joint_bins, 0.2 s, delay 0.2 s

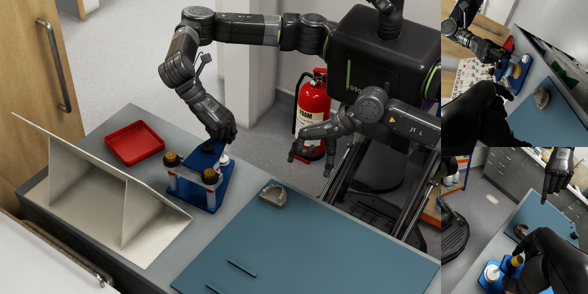R joints 107 56 -87 88 129 -86 -58, 466 -240 116, -7 0 -100, -7 100 0, 22, tips 15 21 124, 14 72 125, 6 45 63, -10 43 56, -22 42 51. L joints 110 38 -80 114 89 -61 -12, 460 21 159, 42 3 -91, -8 100 0, 55, tips 15 1 125, 15 -95 125, 6 -44 74, -10 -41 66, -22 -39 59. Torso joints 214. Base. Camera 1465 540 1293, -57 -44 -69, -60 80 -2

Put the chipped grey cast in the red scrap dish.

135 122 133 119 131 117 133 135 128 120 128 128 136 128 128 128 131 128 128 131 128 127 131 124 151 135 132 142 123 106 147 128 128 128 128 128 128 128 128 128 128 128 128 128 128 128 128 128 128 128
